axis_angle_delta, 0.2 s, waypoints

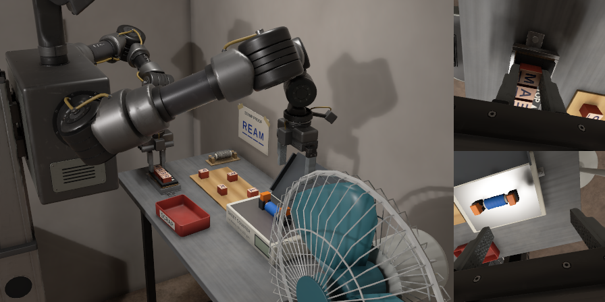R 550 -272 244, 0 0 -100, 0 -100 0, 110. L 374 282 50, 0 1 -100, 100 4 0, 29. Camera -129 -1255 816, 41 82 -40, 90 -44 0

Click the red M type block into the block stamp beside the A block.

right position: 0.1 0.0 0.0
left position: 0.0 0.0 -1.1; gripper: 0.0
